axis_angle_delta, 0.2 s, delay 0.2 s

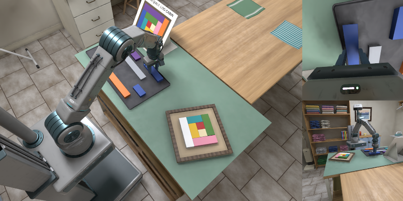R 636 56 42, 0 0 -100, -97 22 0, 39. Base. Camera 64 -461 973, 38 35 -86, 69 -73 1

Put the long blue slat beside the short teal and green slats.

position: -0.3 -1.4 3.7; gripper: 3.4
base: 0.0 0.0 0.0
